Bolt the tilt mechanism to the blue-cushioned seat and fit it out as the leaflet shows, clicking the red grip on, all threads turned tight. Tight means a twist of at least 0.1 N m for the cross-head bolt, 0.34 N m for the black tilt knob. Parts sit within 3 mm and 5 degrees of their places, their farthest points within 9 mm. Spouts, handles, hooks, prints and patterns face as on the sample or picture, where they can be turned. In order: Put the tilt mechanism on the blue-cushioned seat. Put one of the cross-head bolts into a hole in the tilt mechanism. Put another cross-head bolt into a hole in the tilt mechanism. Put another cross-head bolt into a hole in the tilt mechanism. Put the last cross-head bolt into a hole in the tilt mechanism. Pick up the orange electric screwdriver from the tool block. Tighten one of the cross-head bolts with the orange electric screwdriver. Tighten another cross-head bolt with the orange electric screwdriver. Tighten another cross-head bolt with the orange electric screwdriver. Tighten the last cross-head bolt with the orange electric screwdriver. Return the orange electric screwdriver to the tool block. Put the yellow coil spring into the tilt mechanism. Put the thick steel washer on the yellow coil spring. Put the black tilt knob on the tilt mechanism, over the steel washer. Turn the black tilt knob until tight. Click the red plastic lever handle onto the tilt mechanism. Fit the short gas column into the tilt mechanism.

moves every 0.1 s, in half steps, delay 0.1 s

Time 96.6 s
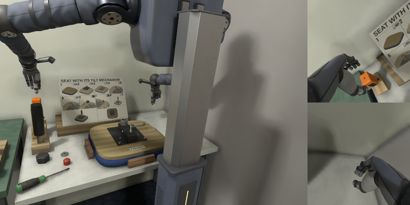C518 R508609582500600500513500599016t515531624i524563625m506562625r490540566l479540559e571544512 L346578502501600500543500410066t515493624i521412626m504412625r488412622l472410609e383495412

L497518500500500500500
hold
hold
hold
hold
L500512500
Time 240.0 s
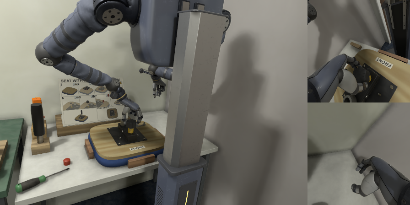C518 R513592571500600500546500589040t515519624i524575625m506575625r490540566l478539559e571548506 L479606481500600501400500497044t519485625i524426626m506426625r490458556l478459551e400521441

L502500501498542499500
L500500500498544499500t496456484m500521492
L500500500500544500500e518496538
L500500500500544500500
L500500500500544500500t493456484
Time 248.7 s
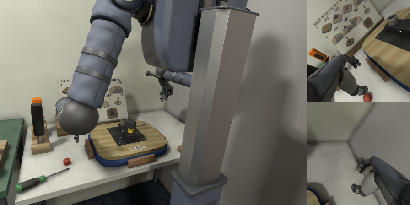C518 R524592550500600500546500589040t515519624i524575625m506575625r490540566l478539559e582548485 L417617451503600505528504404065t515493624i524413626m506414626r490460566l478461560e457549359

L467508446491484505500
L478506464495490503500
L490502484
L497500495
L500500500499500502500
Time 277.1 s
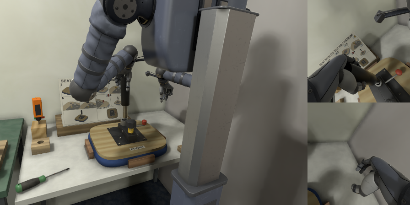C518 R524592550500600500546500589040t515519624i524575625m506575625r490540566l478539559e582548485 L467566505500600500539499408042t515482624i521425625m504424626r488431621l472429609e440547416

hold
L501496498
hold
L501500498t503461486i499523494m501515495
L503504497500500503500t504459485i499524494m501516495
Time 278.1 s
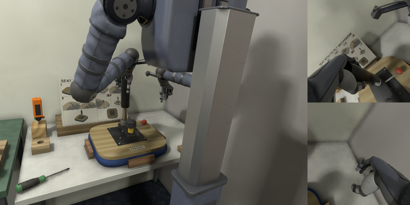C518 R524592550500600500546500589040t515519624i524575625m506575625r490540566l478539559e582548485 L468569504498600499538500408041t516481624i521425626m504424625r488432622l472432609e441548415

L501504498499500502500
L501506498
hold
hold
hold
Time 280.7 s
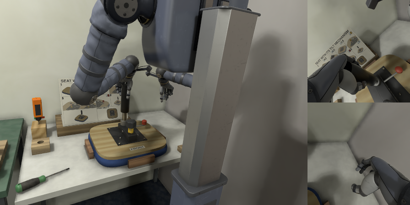C518 R525591550500600500546500589040t515519624i524575625m506575625r490540566l478539559e582548485 L468577504497600500538501408041t516481624i520425625m503424625r487435621l472432609e442549412

L495540496
L495542496
L495544496
hold
hold
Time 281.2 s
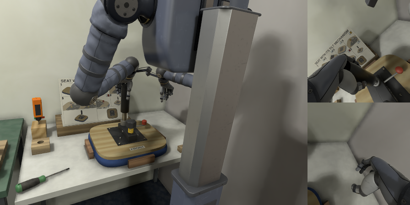C518 R525591549500600500546500589040t515519624i524575625m506575625r490540566l478539559e582548485 L468578505497600501538502408041t517481624i521425625m503425625r487435620l472432609e442549412

L497536495
hold
L498540496
L498542496
L497546495
L497550495
L498550496
L497550495
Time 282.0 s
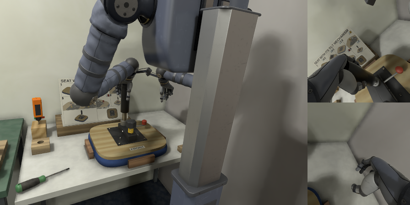C518 R525591549500600500546500589040t515519624i524575625m506575625r490540566l478539559e582548485 L468579505497600502538503408041t517481624i521425625m502425625r487436620l472432609e442550411

L497554495
L497556495
L497560495
L497564495
L498568493e499504486
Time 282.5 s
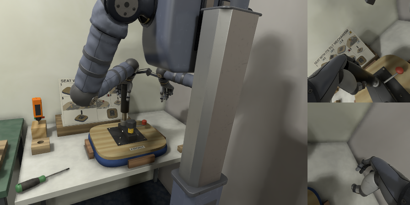C518 R525591549500600500546500589040t515519624i524575625m506575625r490540566l478539559e582548485 L468580505497600503538504408041t517481624i521425625m502425625r487436620l472432609e442550411

L496570492
hold
hold
L495502509498500499500
R495506509
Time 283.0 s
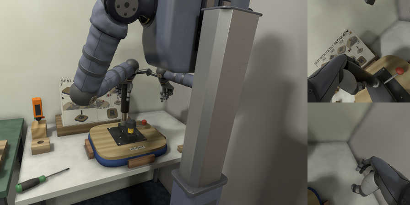C518 R525591549500600500546500589040t515519624i524575625m506575625r490540566l478539559e582548485 L468580505496600503538504408041t516482624i521426625m502426625r487436620l472432609e442549412

hold
L499506502
hold
L500506500
L498506499
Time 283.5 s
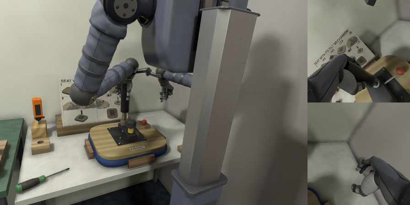C518 R524591550500600500546500589040t515519624i524575625m506575625r490540566l478539559e582549485 L467579506497600502538503408041t516482624i521426625m502426625r487436620l472432609e442549412

L499506494
L502506491
L502506491
hold
hold
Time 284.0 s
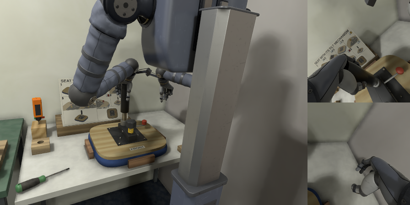C518 R524592550500600500546500589040t515519624i524575625m506575625r490540566l478539559e582549485 L468579505497600503538504408041t517482624i521426626m502425625r487436620l472432609e441550410

hold
L500496500500500500500
hold
hold
hold
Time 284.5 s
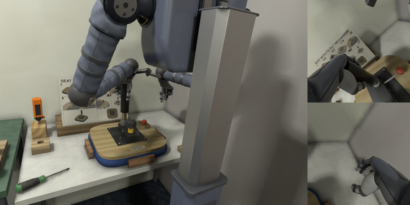C518 R524592550500600500546500589040t515519624i524575625m506575625r490540566l478539559e582549485 L467579505497600504538504408041t517482624i521426626m503425626r487436620l472432609e441550410

L501496498
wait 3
L501500498t502468491i499518496m501511497r501502500
Lt500490498i500505499m500503499r500501500
Lt500501500i500499500m500499500r500499500l500499500
Lt500502500i500498500m500498500r500497500l500497500
L500500500t500503500i500497500m500497500r500496500l500496500
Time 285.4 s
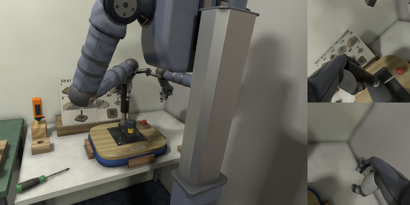C518 R524592550500600500546500589040t515519624i524575625m506575625r490540566l478539559e582549485 L467579504497600504538505408045t517484624i521424626m502424626r487435621l472431609e441550410

Lt500504500i500496500m500496500r500494500l500494500
Lt499512500i500488500m501488500r500486501l500482500
Lt499517500i500482500m501482500r500479502l500480499
Lt499513500i500487500m501487500r501482501l501484498
Lr500485500
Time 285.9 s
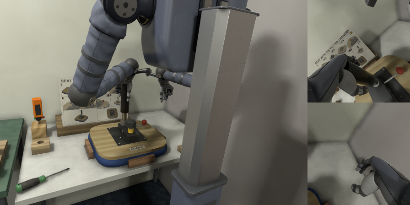C518 R524592550500600500546500589040t515519624i524575625m506575625r490540566l478539559e582549485 L467579505497600504538505408075t516498625i521408626m503408626r487416623l472410609e441550410

Lt499501500r500492499l500496498
hold
hold
L500496497
L500486497497500500500
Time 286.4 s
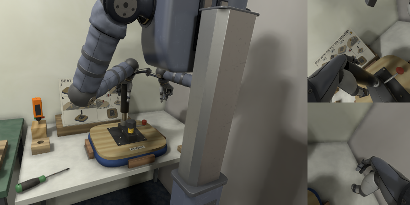C518 R524592550500600500546500589040t515519624i524575625m506575625r490540566l478539559e582549485 L467579504497600504538505408080t515501624i521406626m503406626r487405622l473408608e441550410

L501462498
L502440501
L500426500
L498420499
L497420497
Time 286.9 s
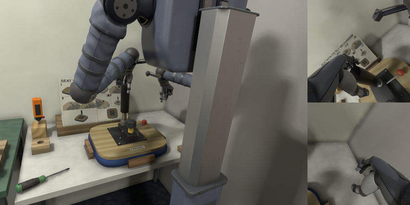C518 R524592550500600500546500589040t515519624i524575625m506575625r490540566l478539559e582549485 L467565504497600503539504408080t515501624i521406626m503406626r487405622l473408608e441548414

L488430493e484482528
L473450483
L453470472
L435490459
L421504451
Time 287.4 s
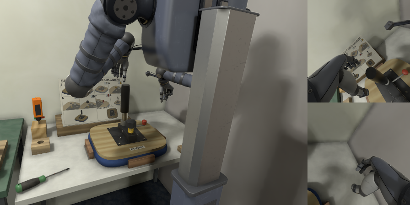C518 R524592550500600500546500589040t515519624i524575625m506575625r490540566l478539559e582549485 L460550500497600503538504408080t515501624i521406626m503406626r487405622l473408608e436544417

L415510446500500497500
L412512446
L412512446
L414512447498500499500
L414512447
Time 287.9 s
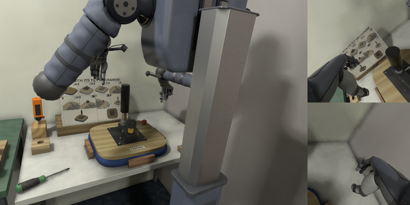C518 R524592550500600500546500589040t515519624i524575625m506575625r490540566l478539559e582549485 L436553485498600502538503408080t515501624i521406626m503406626r487405622l473408608e423540394

L414512447
L415512446e466444412
L417510447498500499500e471440419
L428508456
L443508466
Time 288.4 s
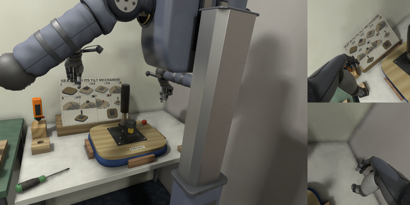C518 R524592550500600500546500589040t515519624i524575625m506575625r490540566l478539559e582549485 L413556470499600501538501408080t515501624i521406626m503406626r487405622l473408608e413526370

L462506477
L479502488
L491502495
hold
hold
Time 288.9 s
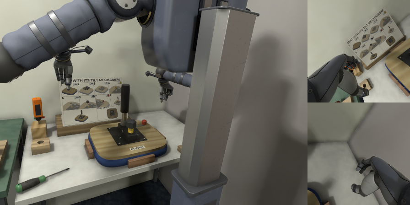C518 R524592550500600500546500589040t515519624i524575625m506575625r490540566l478539559e582549485 L405557465499600501538501408080t515501624i521406626m503406626r487405622l473408608e412520362

hold
hold
hold
hold
hold
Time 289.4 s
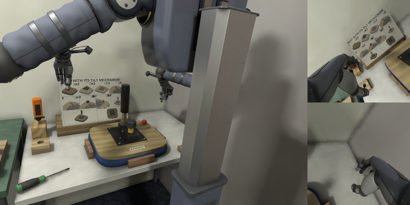C518 R524592550500600500546500589040t515519624i524575625m506575625r490540566l478539559e582549485 L405557465499600501538501408080t515501624i521406626m503406626r487405622l473408608e412520362

hold
hold
hold
hold
hold
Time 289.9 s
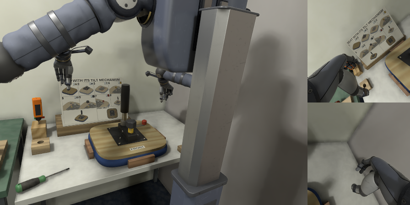C518 R524592550500600500546500589040t515519624i524575625m506575625r490540566l478539559e582549485 L405557465499600501538501408080t515501624i521406626m503406626r487405622l473408608e412520362

done
